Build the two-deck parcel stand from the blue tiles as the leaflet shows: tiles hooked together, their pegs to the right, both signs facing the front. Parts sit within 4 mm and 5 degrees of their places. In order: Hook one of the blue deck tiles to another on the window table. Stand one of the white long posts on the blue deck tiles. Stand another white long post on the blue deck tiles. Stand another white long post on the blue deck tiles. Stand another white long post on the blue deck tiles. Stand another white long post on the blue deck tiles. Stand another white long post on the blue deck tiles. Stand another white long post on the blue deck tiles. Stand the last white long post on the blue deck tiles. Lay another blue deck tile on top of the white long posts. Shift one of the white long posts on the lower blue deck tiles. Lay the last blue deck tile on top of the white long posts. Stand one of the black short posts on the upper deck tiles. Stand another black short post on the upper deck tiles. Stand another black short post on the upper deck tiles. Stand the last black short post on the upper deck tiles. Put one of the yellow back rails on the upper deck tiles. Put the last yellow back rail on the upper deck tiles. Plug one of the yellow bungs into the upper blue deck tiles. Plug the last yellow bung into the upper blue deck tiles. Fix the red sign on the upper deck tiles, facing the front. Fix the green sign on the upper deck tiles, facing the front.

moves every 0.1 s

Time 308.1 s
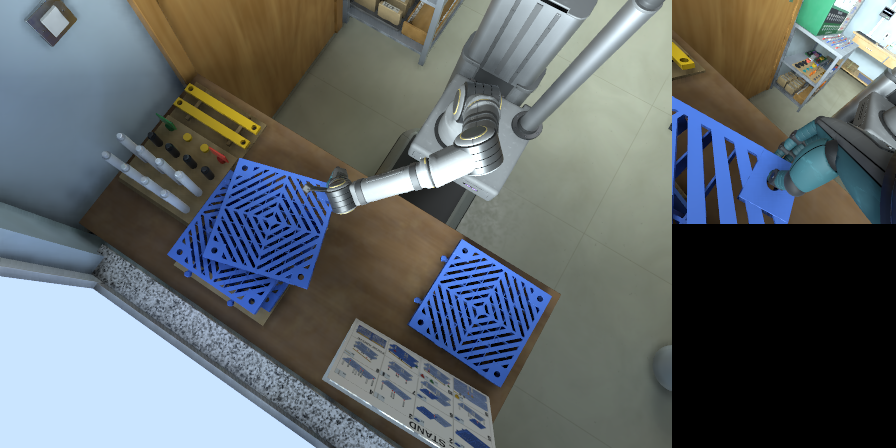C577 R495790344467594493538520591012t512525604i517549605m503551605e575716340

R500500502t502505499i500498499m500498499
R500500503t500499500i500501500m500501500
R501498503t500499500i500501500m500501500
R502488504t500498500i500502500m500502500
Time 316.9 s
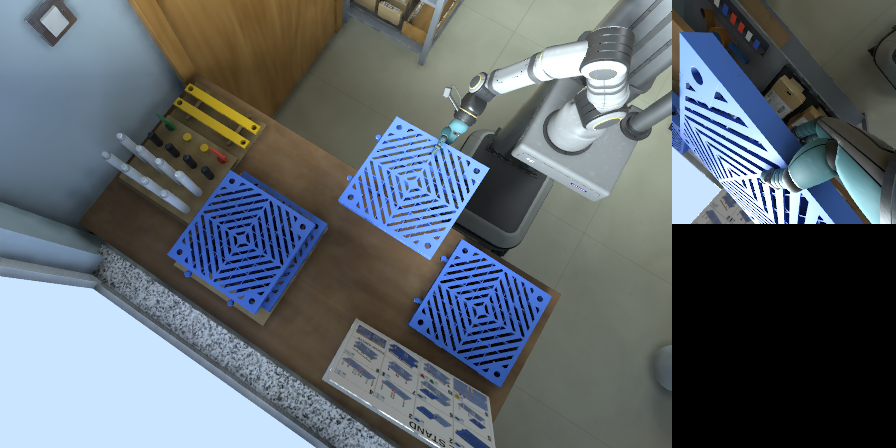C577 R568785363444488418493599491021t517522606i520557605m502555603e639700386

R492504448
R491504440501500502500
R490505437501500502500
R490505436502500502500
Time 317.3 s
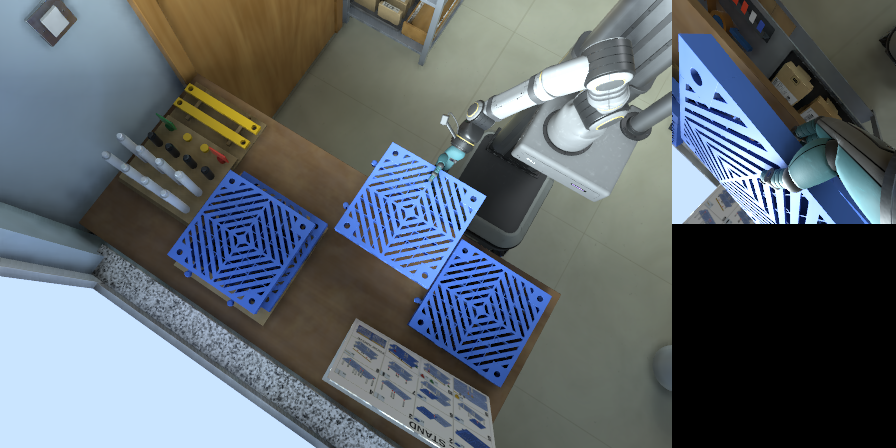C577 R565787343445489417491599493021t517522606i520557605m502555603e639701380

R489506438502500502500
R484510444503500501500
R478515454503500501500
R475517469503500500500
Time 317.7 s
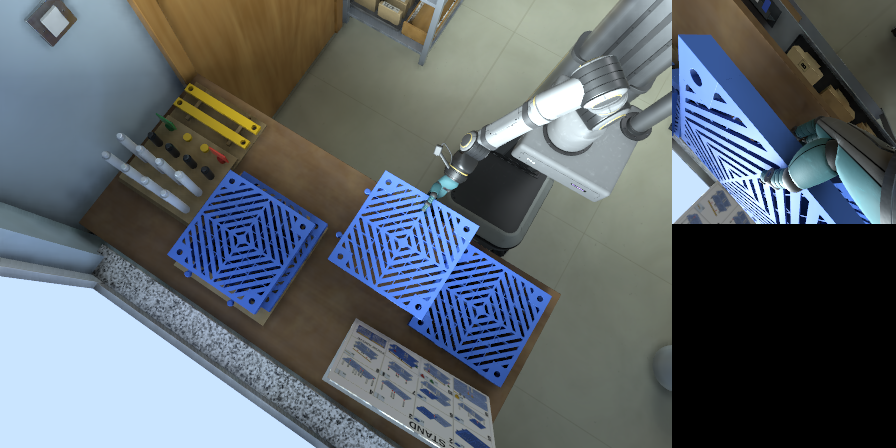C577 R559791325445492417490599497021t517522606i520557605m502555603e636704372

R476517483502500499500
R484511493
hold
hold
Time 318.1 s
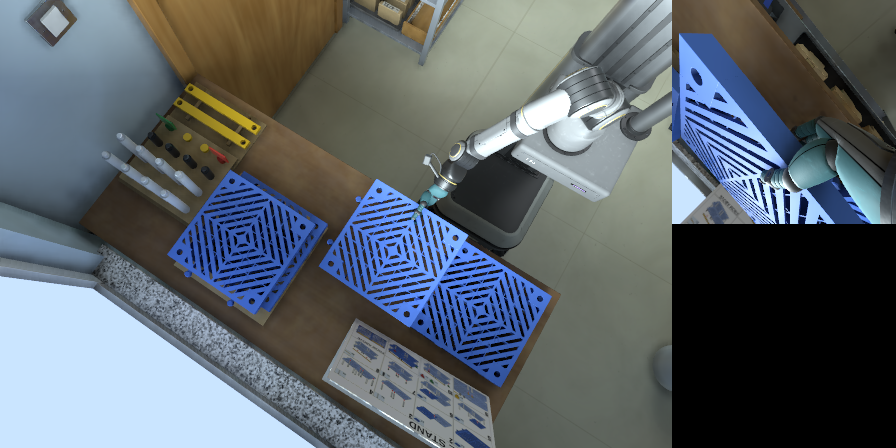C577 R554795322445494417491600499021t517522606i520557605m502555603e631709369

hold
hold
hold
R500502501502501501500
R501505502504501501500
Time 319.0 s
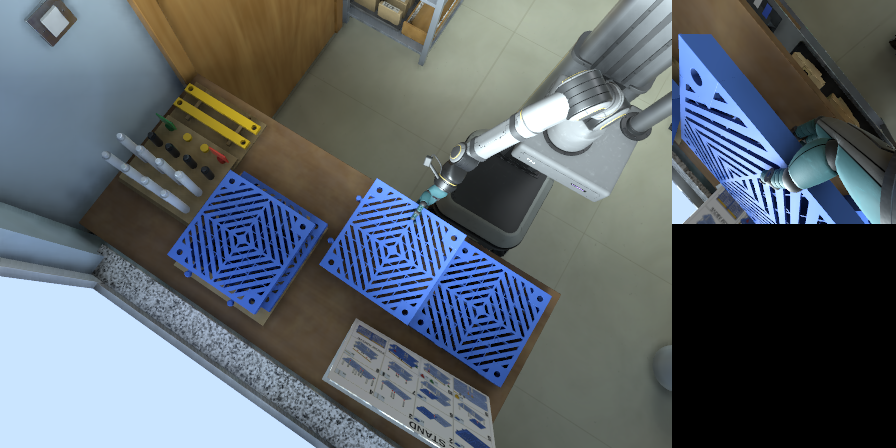C577 R555800323444499417491599505021t517522606i520557605m502555603e630710368

R500510500
hold
R500500500499500501500
hold
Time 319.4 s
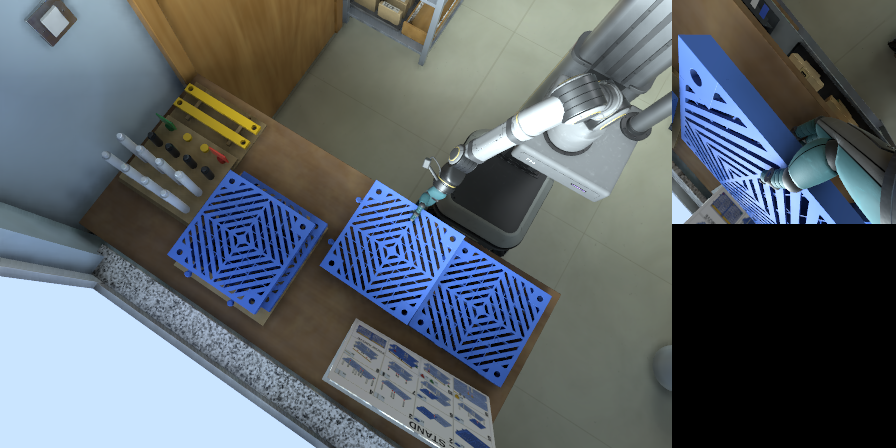C577 R555803323444500417491599505021t517522606i520557605m502555603e629712367

hold
R501502499
R502506498
R502509498
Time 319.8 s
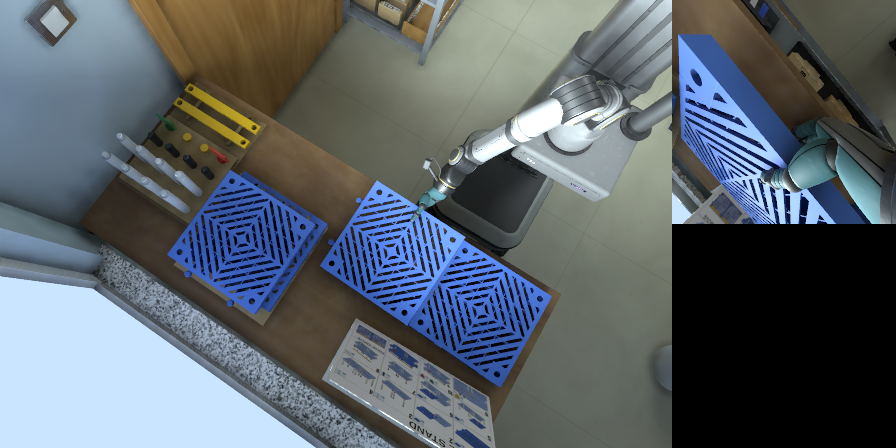C577 R555804322444499417491599505021t517522606i520557605m502555603e628712366

R501510499
hold
hold
R500500500
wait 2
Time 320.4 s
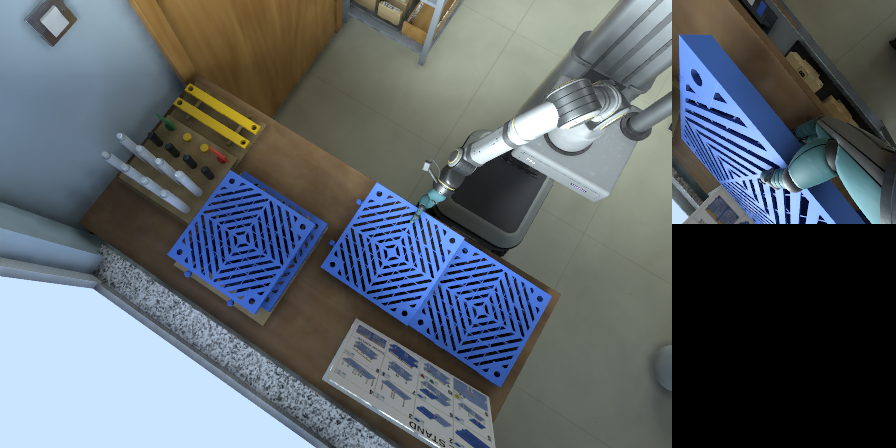C577 R555806322444499417491599505021t517522606i520557605m502555603e627714365

R500499499505500496500t501526492i499487496m501489495
R499499499510499492500t500509498i500496499m500496499
R499499500515493490500t500499500i500501500m500501500
R499500502516486490500t500499500
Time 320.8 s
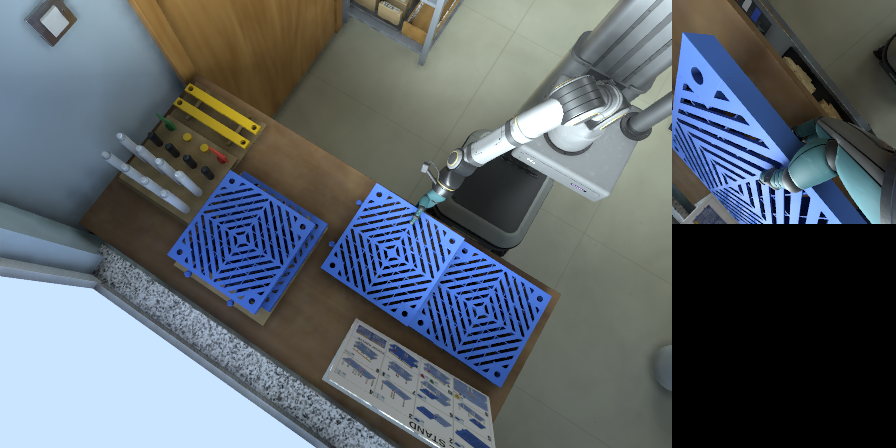C577 R556807322446511416498599514023t517521606i521558605m501556604e628712366

R499501504518481491500t500498500i500502500m500502500
R500501504518479492500t500498500i500502500m500502500
R502500505516479494500t499494499i500505500m500505500
R503499505513480496500t497489499i499512500m500513501
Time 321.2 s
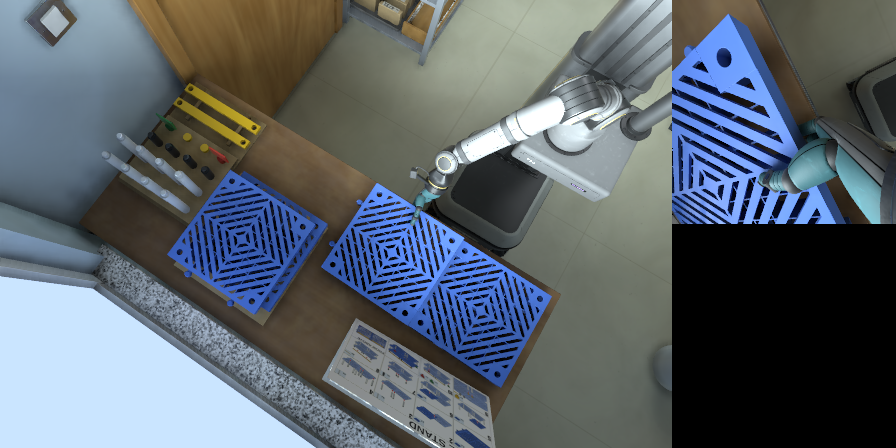C577 R556808323469533411501594534030t517518606i521562605m501560604e628713366

R504498506509486497500t497486499i498519500m502518501
R505498506507492498500t497484499i497523498m502520501
R506498506506498498500t498486499i497523496m502515500
R506498506505500499500t498491499i496515496m501508500
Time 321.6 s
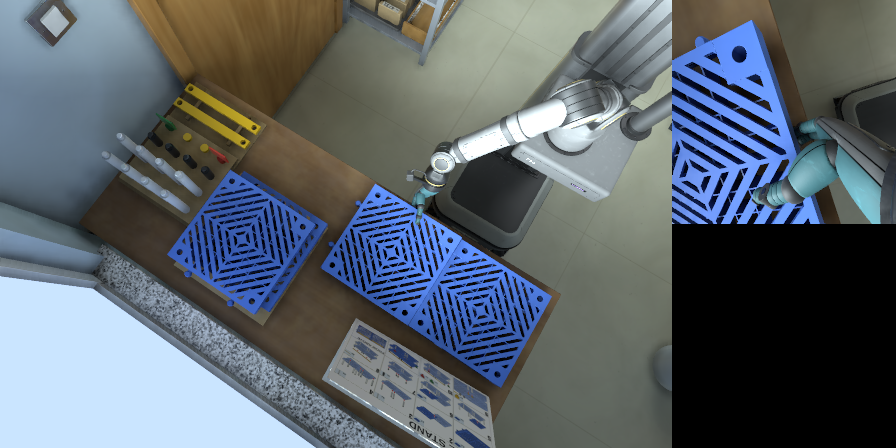C577 R558807325481542411499590543067t514501605i518584604m503579605e629713364

R506499506505500499500i497513496m500506500
R506501506506500499500i498510496m500504500
R506501505508500498500i499508497m500501500
R506502503510500497500i500506498m500498500
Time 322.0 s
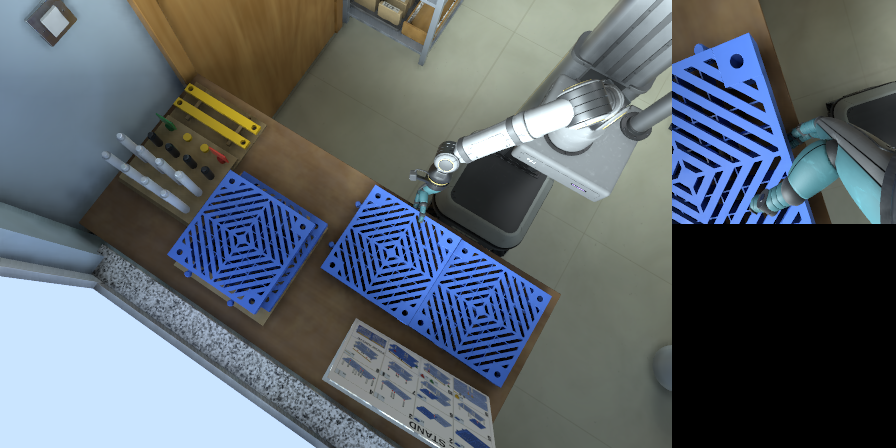C577 R560807327481547414500588548076t513497604i516587604m503585605e631711363

R505501503511500497500i500505499m500497500
R506502503513500497500i500503500
R508502507513500497500i501501500
R511499511513500497500i501500500
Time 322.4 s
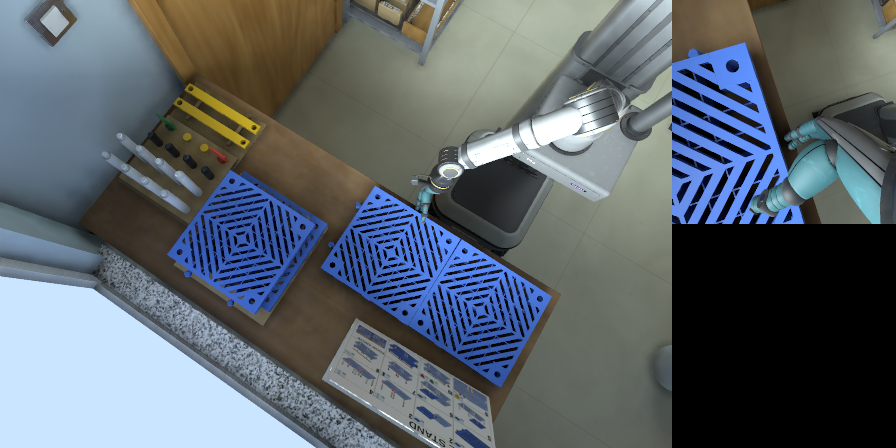C577 R562807329483560422502579561075t513497604i516588604m503582605e634712358

R512481514509500497500i501500500
R511460514i501498501
R508444510i501496501
R504443506i501494501
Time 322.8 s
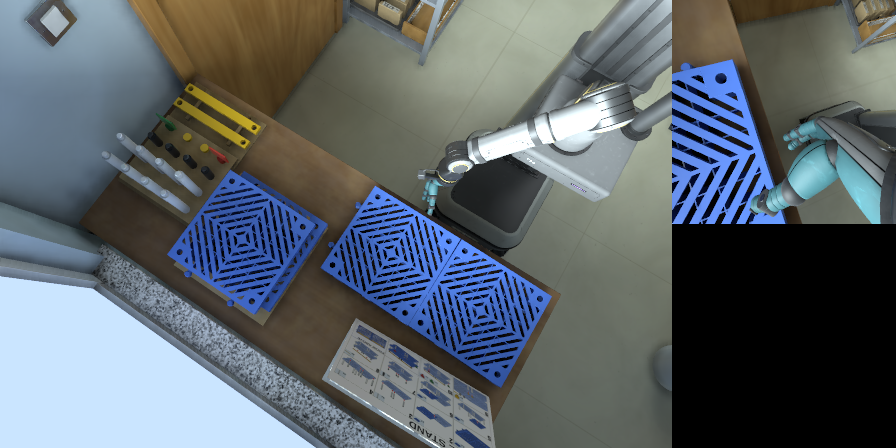C577 R566797334484567427504574567074t513497604i517586605m503582605e641706360

R501459501
R500479500
hold
hold
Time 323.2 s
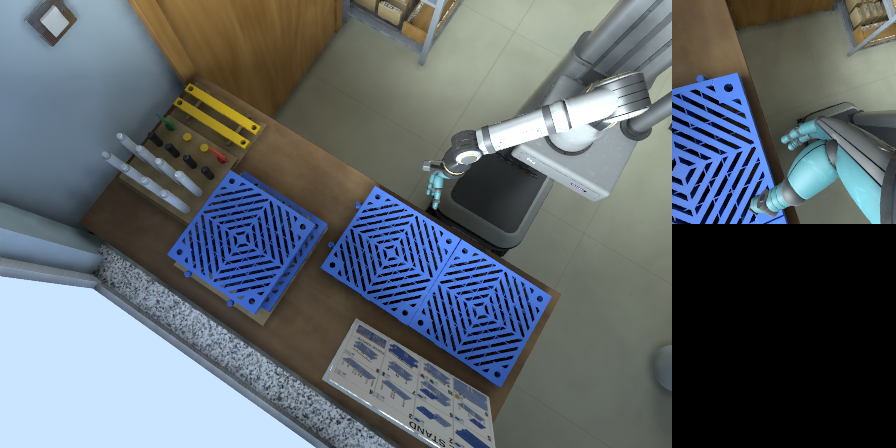C577 R566787334485567427504574567072t513497604i518582606m503582605e645703363

hold
R498499499504493500500t500504500i500498500m500497500
R495499499508484500500t500507500i500496500m500495500
R488499498513474502500i500496500m500495500
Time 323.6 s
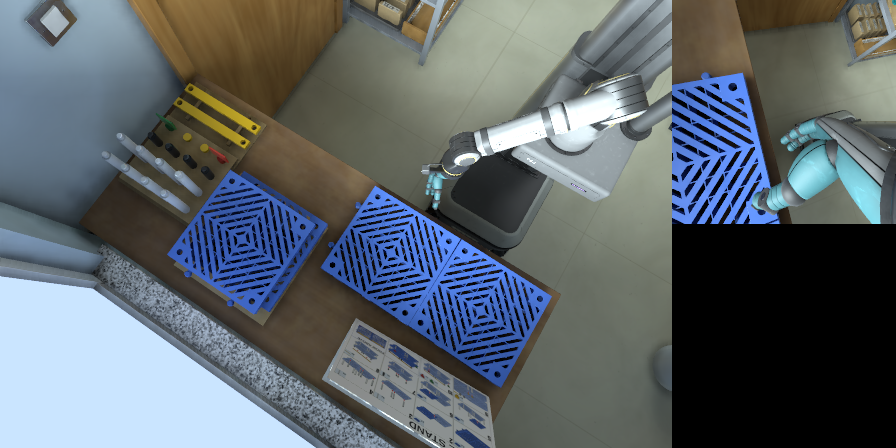C577 R566787334492571430497570571065t513501604i518579606m503579605e644703362

R481499497516468503500t500506500i500496500m500495500
R472498496517465506500t500506500i500496500m500495500
R466498496517464508500t500506500i500496500m500495500
R463499495517464509500t500506500i500496500m500495500
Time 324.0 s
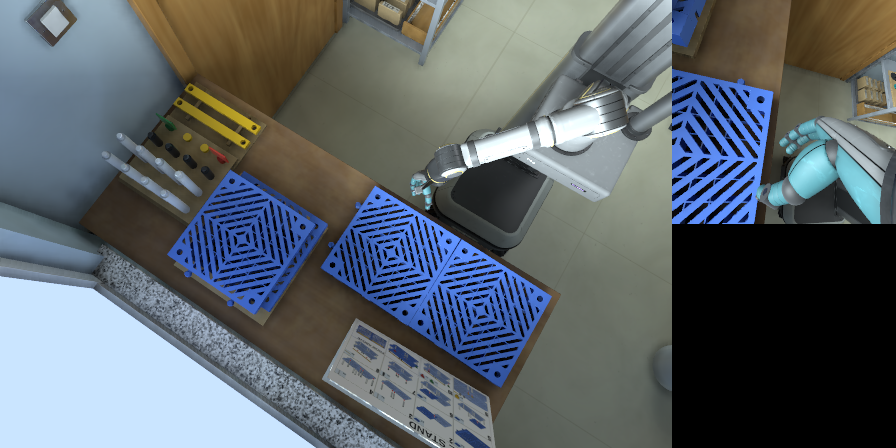C577 R558787333511582444466556576054t513507604i518575606m504574605e638710357

R461499495516464510500t500505500i500496500m500495500
R461499495516463510500t500505500i500496500m500495500
R461499495515463511500i500496500m500495500
R461499495514463513500t500504500i500496500m500495500
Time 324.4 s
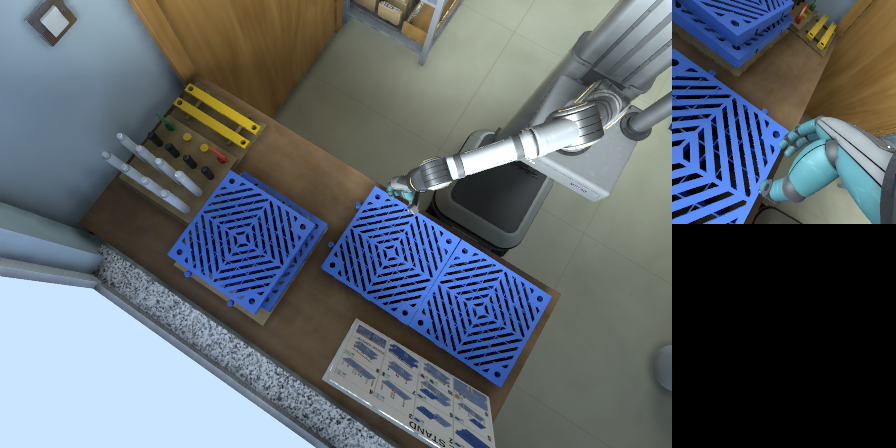C577 R544787332521594472425534558043t513513604i518570605m504567605e630718354

R461499495512464514500t500503500i500495500m500495500
R461499496509464516500t500503500i500495500m500495500
R461499496506464518500t500503500i500495500m500495500
R462499497503463519500t500503500i500495500m500495500
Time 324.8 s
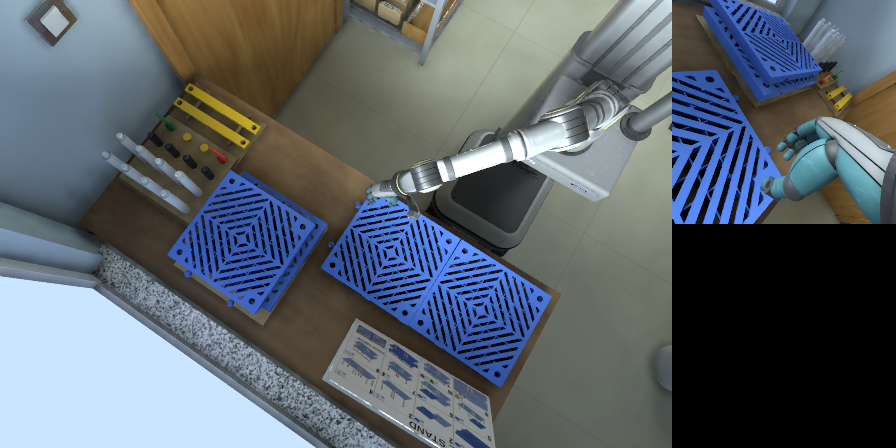C577 R530787331511599490403513522033t513516604i518564606m504561605e625723355

R463500497502463520500t500503500i500494500m500495500
R464500497501463520500t500503500i500494500m500495500
R465501497500464520500t500503500i500494500m500495500
R466503498499464520500t500504500i500494500m500495500
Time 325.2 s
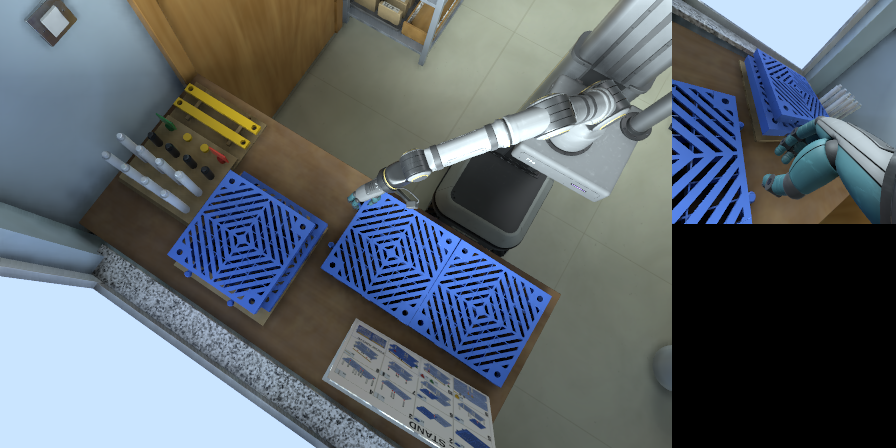C577 R517787330492599492403491478024t513519604i518557606m504555605e619724363

R469507499498464519500i500494500m500495500
R478520501496465518500t500504500i500494500m500495500
R487531502494468516500t500504500i500494500m500495500
R495539502494477512500t500504500i500494500m500495500
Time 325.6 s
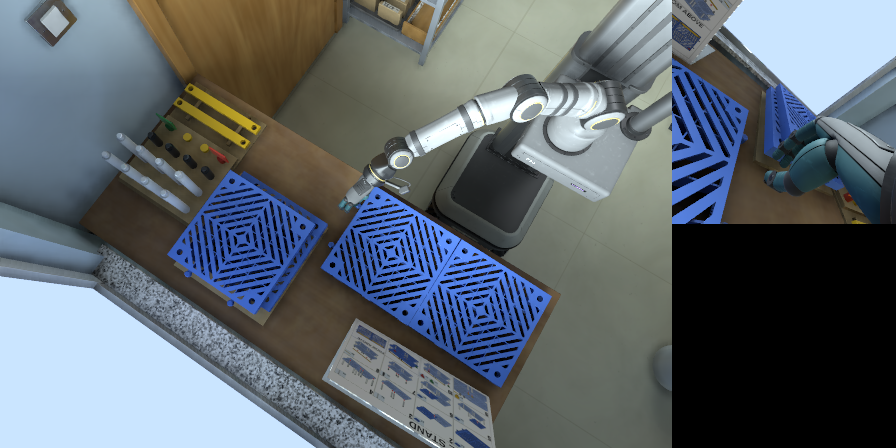C577 R510795330478596483423472442013t513524604i518550606m504550605e610734379

R499542500495486508500t500504500i500494500m500495500
R502541498t500504500i500493500m500495500
R503536498t500504500i500494499m500495500
R502523498t500504500m500496500
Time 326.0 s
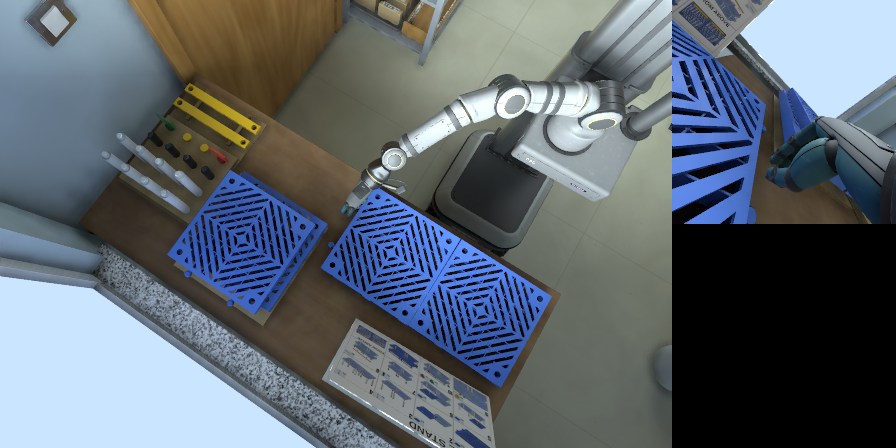C577 R510808329475594478430466437002t513528604i518543605m504544606e606746387

Rt500505500
Rt500505500
Rt499505500
Rt500505500
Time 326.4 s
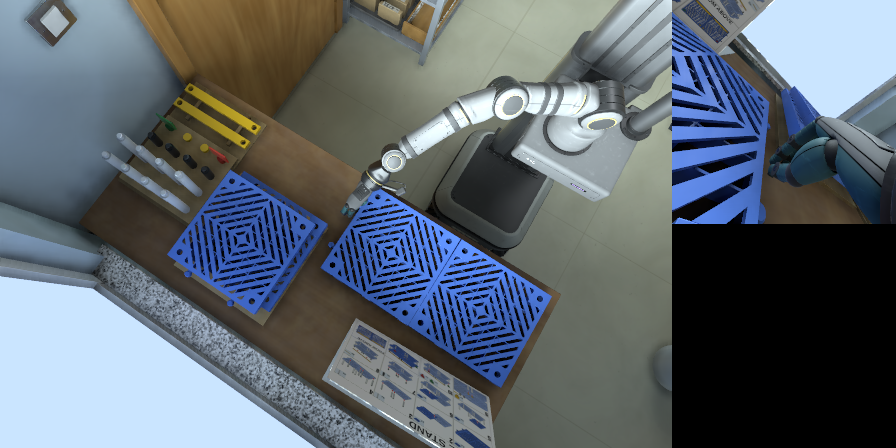C577 R510810329475594477430466438000t513533605i518542605m504542605e606748387

Rt500503499i500499500m500499499
Rt502515494i499490496m500495497
Rt503527486i498481491m501491495
R501500500t504529483i497479488m501490494
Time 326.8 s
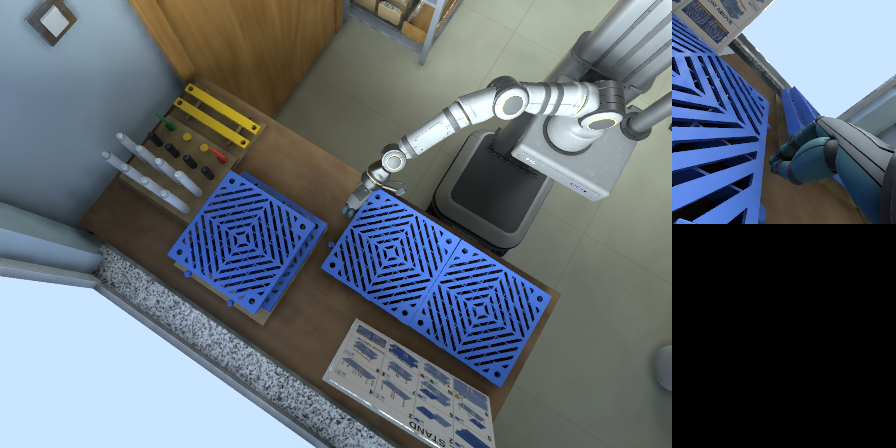C577 R510810329475594477430466438000t512538603i518541605m505540604e606748387

Rt503520490i497485493m500494497
Rt502511495i499491496m498497499
Rt501501499i500497499m499500500
Rt500497500i500501500m499502501
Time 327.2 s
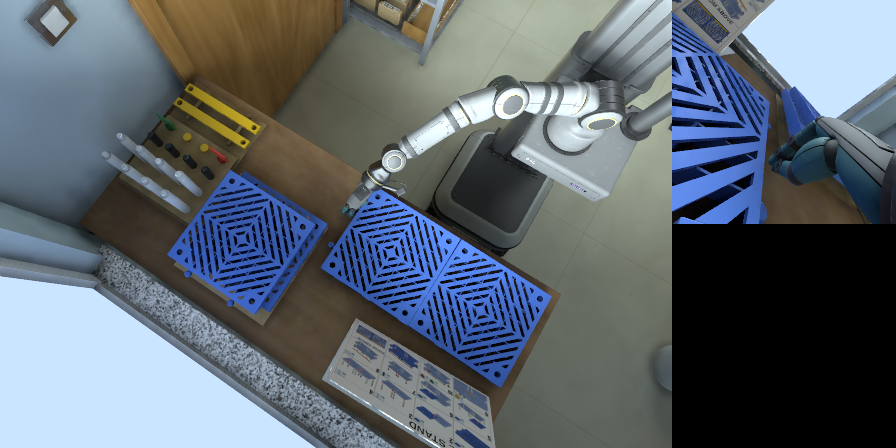C577 R510810329475594477430466438000t512537603i519541605m503540604e606747388

hold
Rt500500499
R500501499
R501506499t500501500
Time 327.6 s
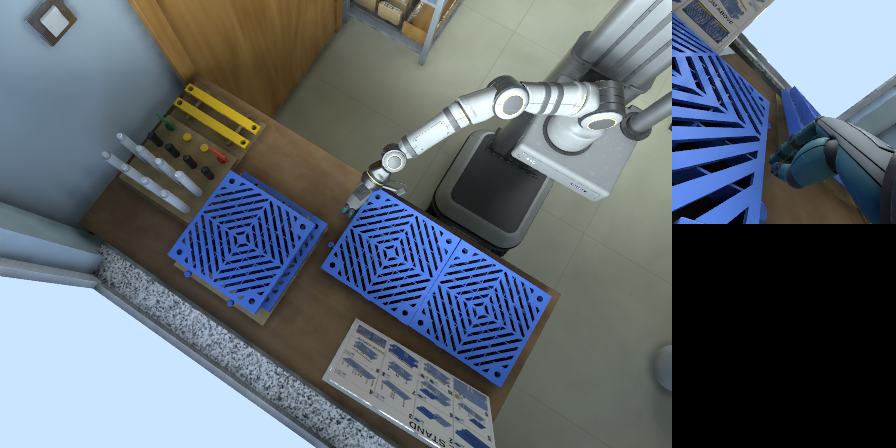C577 R510810329475594477430466438000t512536602i519542605m503541605e606747388

R502511498i500498500
R504510497m500499500
R506506497
R507502497t501502500m501499500
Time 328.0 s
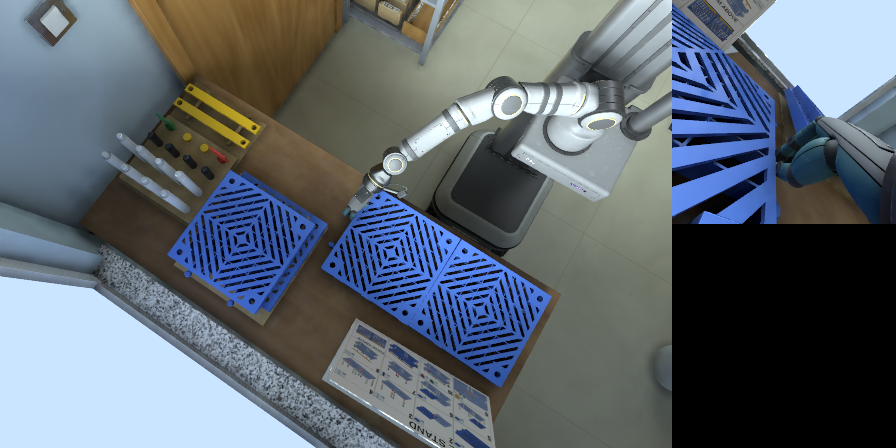C577 R511813328475594477430466438000t511535603i519542605m503541605e605749388

R507501498t501503499i499497499m501499499
Rt502514495i498490496m501496498
Rt503516493i497488495m501495497
Rt503519491i497487493m501494496
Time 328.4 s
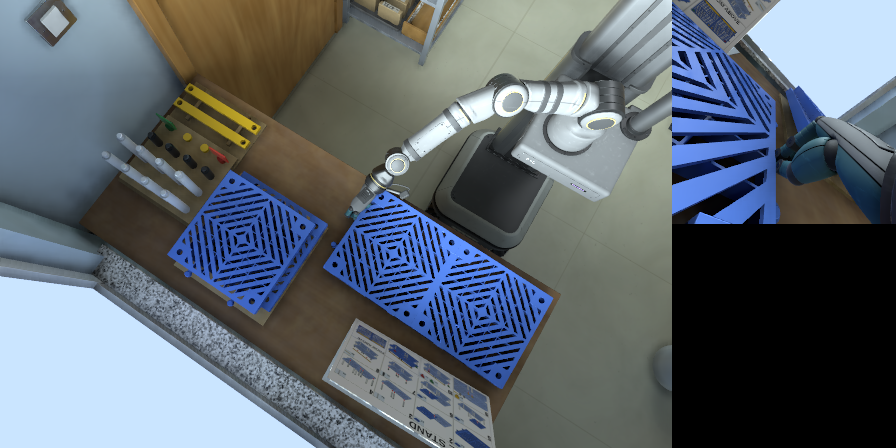C577 R513814328475594477430466438000t512539602i520538604m504541605e606748389

Rt504519490i496487493m501493495
Rt504522489i496486492m500491495
R499496500t505521489m499491495
R494488502t503507496i500499498m498501498
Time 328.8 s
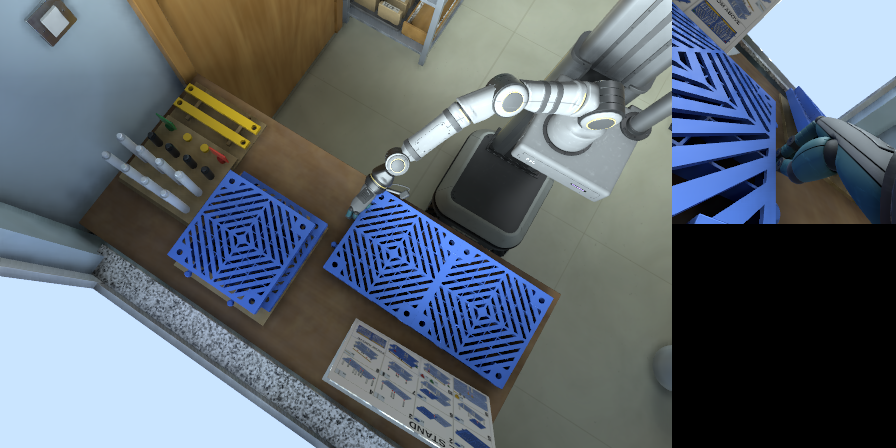C577 R513813328475594477430466438000t511541602i518538604m505542605e606747389

R490475504t501483502i500517502m498516500
R490460505t502472503i501528502m500521501
R493449504t501469503i500526502m500523501
R496442503i500518500
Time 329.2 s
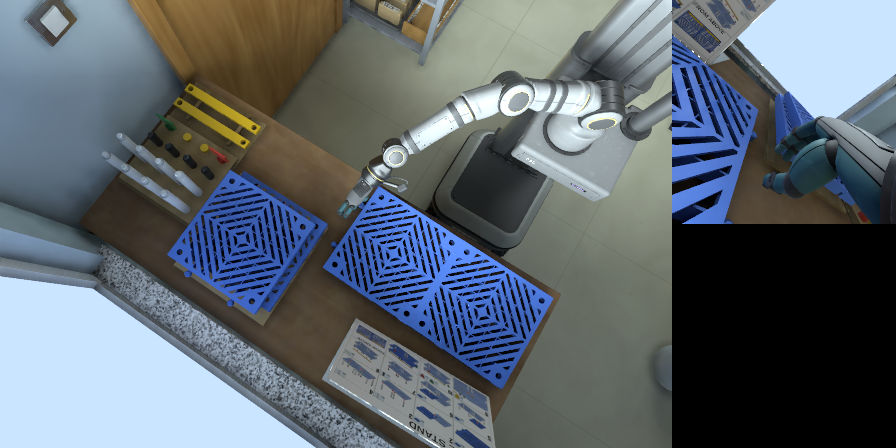C577 R510800329475594477430466438035t512516605i519564606m504564606e607742387

R498444501t500491500i499507499
R499453500
R500466500
R500481500
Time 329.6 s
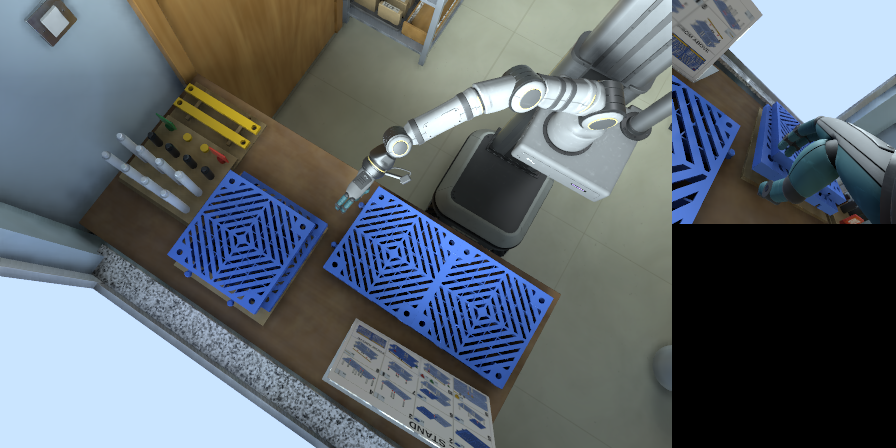C577 R509784330475594477430466438044t512511605i518568605m504568605e609734386

hold
hold
hold
B500499500
B503494500
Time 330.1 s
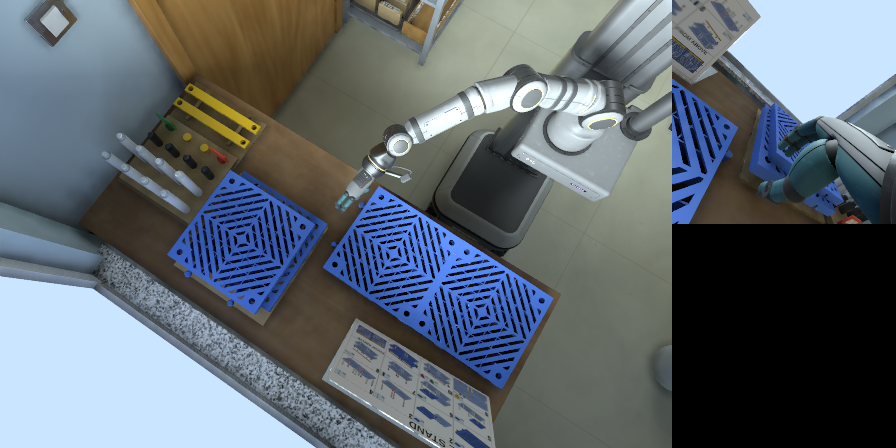C577 R509783330475594477430466438044t512511605i518568605m504568605e610733385

B507486500
B512476499
B516466499
B521458499
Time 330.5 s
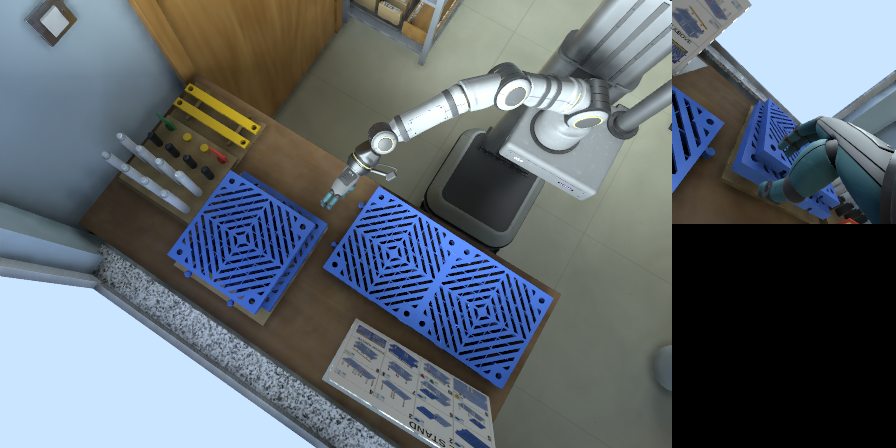C577 R497783331474594477430466438044t512511605i518568605m504568605e600733387

B524451499
B527445498
B529440498
B531436498
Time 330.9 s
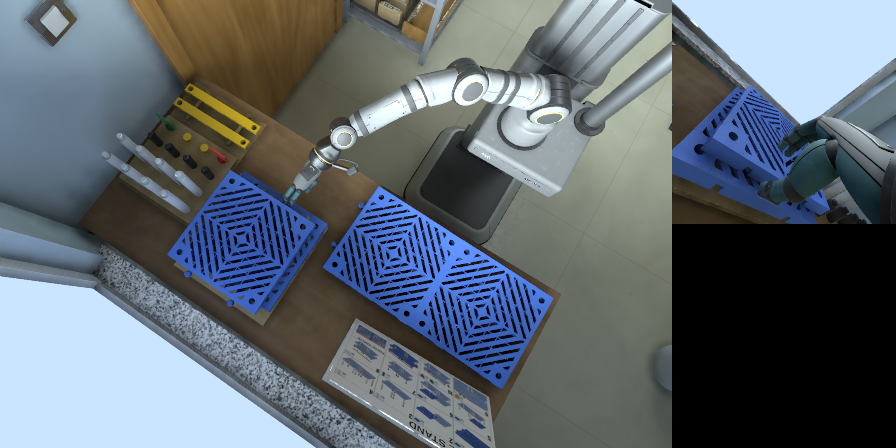C577 R472783335474594477429466438044t512511605i518568605m504568605e576733390

B532434498
B532434498
B532435498
B530437498
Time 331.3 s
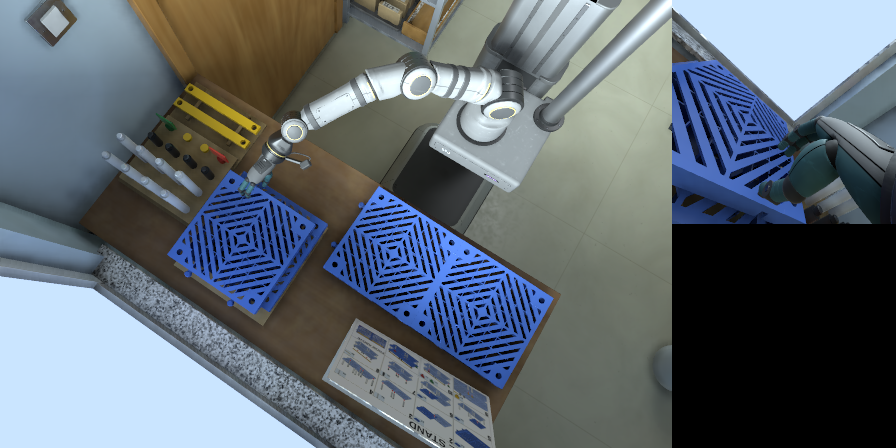C577 R442783340474594478429466438044t512511605i518568605m504568605e547733394

B529441499
B526447499
B523454499
B518462499
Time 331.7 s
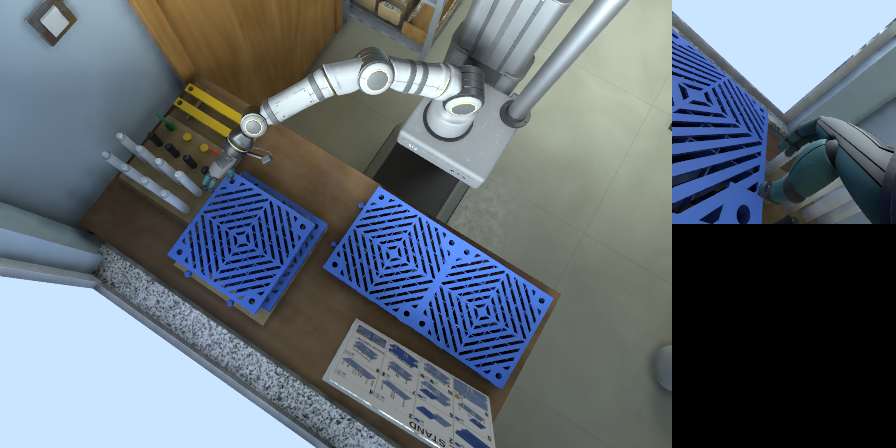C577 R421784343475594478429466439044t512511605i518568605m504568605e522733397

B514470499
B510479499
B506489499
hold
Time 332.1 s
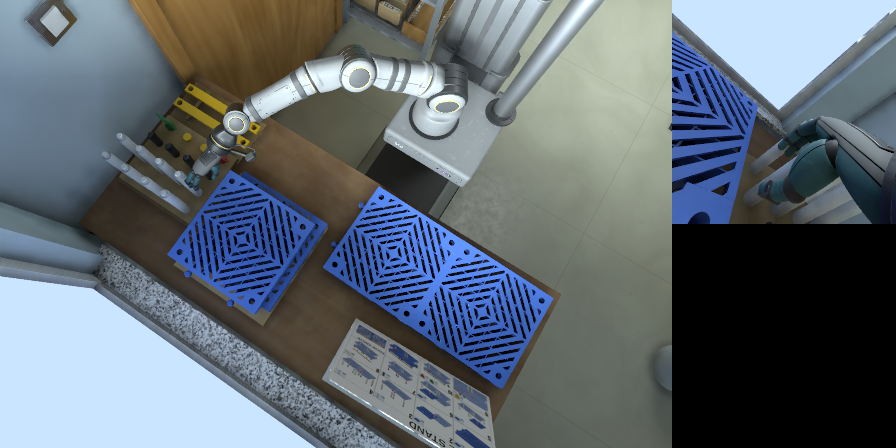C577 R410784345475594478428466439044t512511605i518568605m504568605e512733399

hold
hold
hold
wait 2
R498487500498505498500
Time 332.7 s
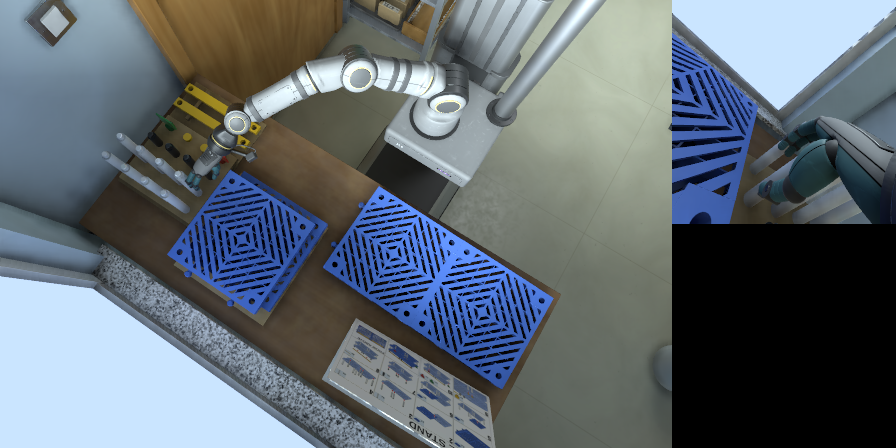C577 R410783345474594478429466439044t512511605i518568605m504568605e512733399

R495473501495510496500
R492456501492516493500
R490448502490520491500
R489448502488523491500
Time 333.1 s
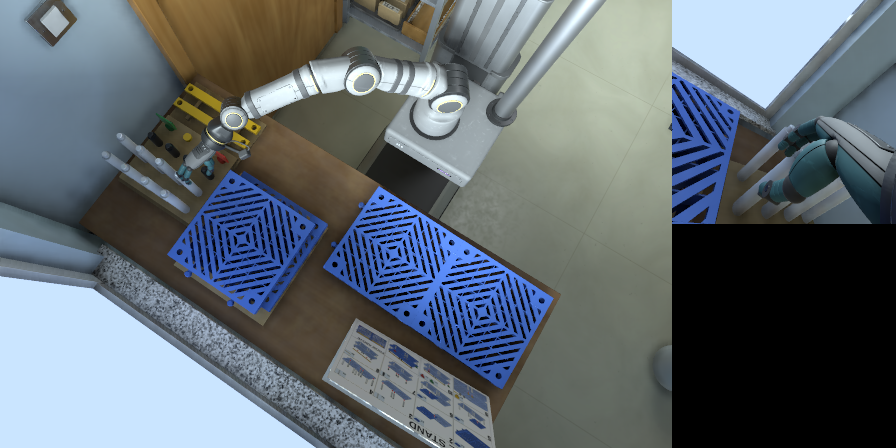C577 R408772345477594474418467453044t512511605i518568605m504568605e514730394

R488456502487525491500
R488472503484528492500
R487487503482530492500
R487496503480532494500
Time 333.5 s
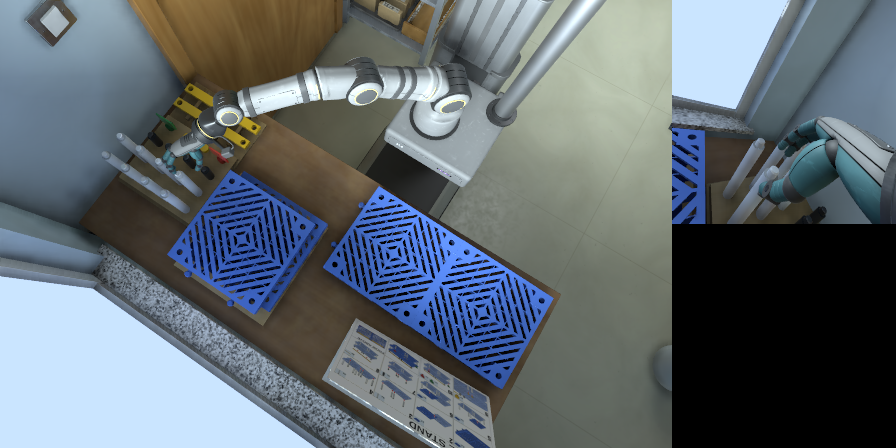C577 R404760346478591465405472488044t512511605i518568605m504568605e515730387

R488502502479533496500
R488508502479533499500
R488514503479532501500
R488519503481529502500
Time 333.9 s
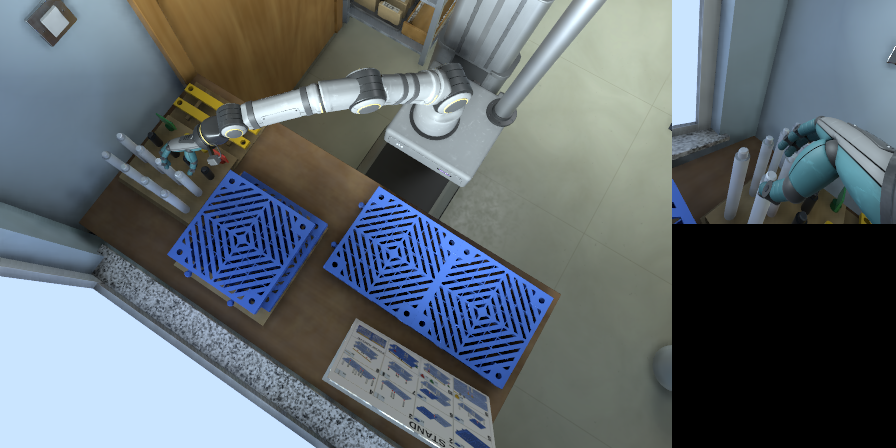C577 R399762346465582454408478531044t512511605i518568605m504569605e517730381

R490522502484524503500
R494525501490517502500
R497526500494510501500
R499519500
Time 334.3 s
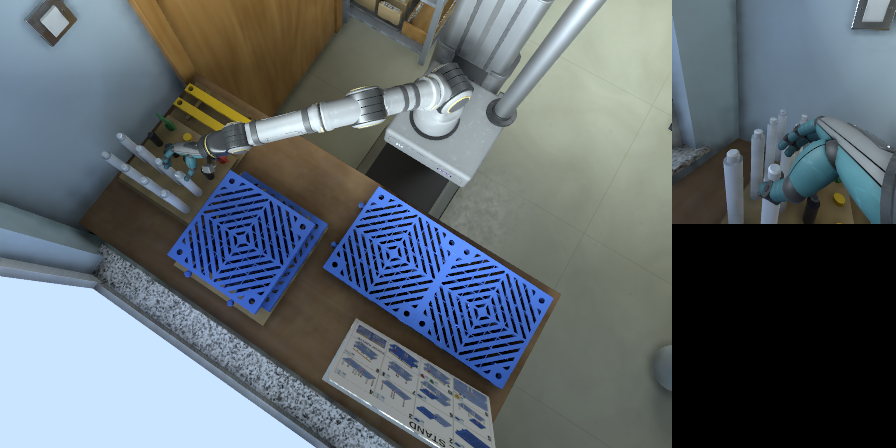C577 R396769347453574452418483554044t512511605i518568605m504569605e517734374

hold
hold
hold
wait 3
R499500501
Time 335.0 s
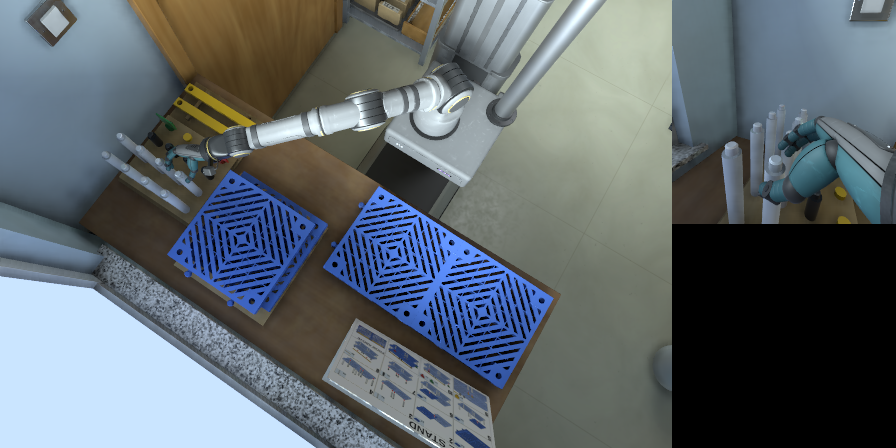C577 R396772347452573452419483555044t512511605i518568605m504569605e517735373

hold
hold
hold
hold
R500505499t500506500i500495500m500495500
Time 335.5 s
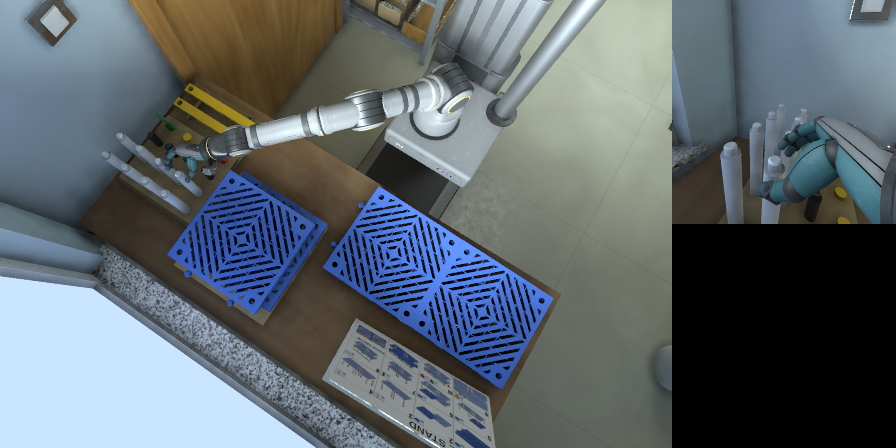C577 R396772347452573452419483556044t512511605i518568605m504568605e517736373

R500511499
R501515499i500495500m500495500
R501514499t500504500m500498500
R500509499t501514498i500491499m500495499
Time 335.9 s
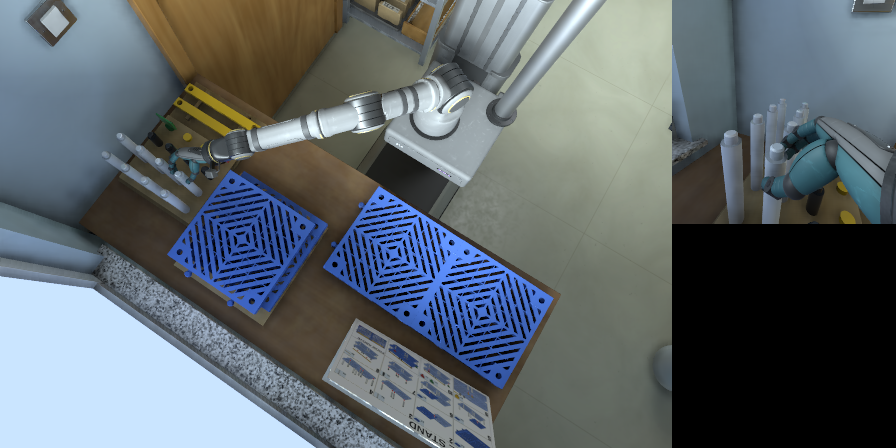C577 R396777347452573452418483555033t513517605i518562605m504563605e517737372

Rt500502500i500498500m500498500
Rt501511498i500493499m500495499
Rt500494500i500503500m500501500
Rt500494500m500501500
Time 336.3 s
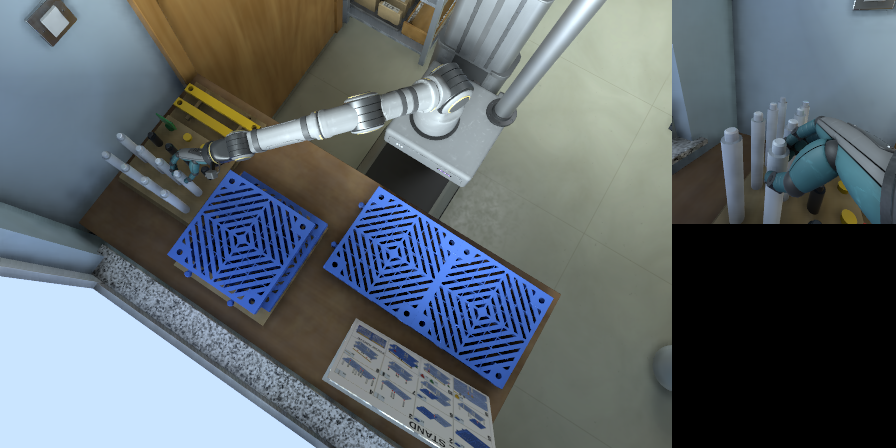C577 R396778347452573452419483556025t513522604i518559605m504560605e517738372

Rt500492501i500503501
Rt501515500i500491501m500490501
Rt503524496i500482495m500483493
Rt503526494i500481494m500483492
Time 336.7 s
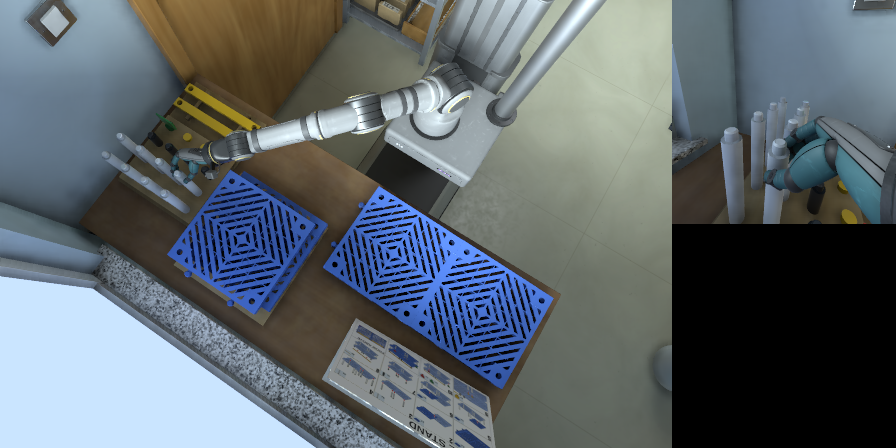C577 R396778347452573452419483555018t514523606i518555605m503554604e517738372

Rt504532487i499482493m501483491
Rt503534486i499482493m501484491
Ri498482492m501484490
hold
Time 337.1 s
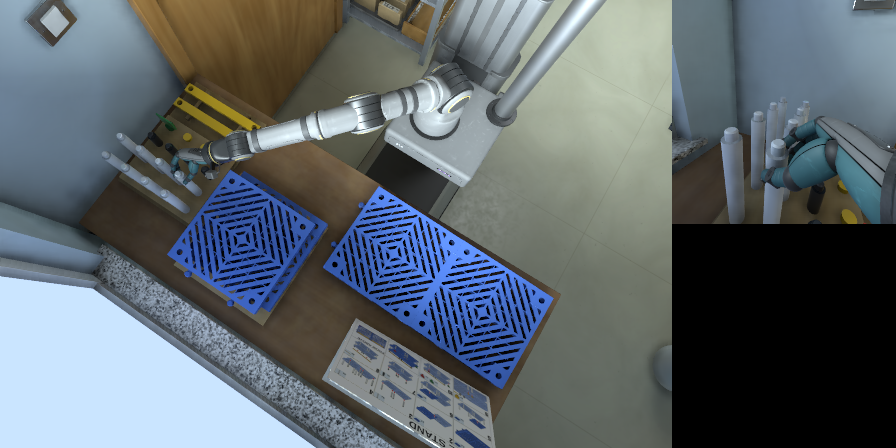C577 R396778347452573452419483555016t517523606i519553604m502551602e517738372

Ri498484493m502484490
hold
hold
R501487500
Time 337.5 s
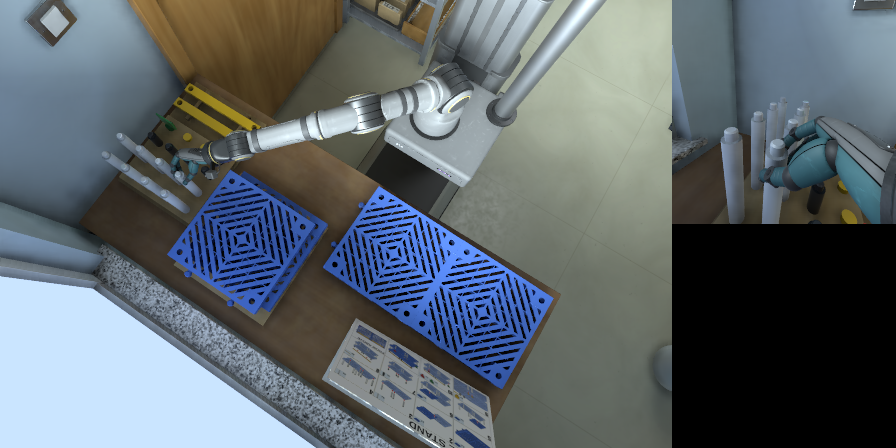C577 R396778347452573452419483555015t519522606i520552604m501549601e517738372

R501473500
R501455499
R504446498500499501500
R512445492500497500500
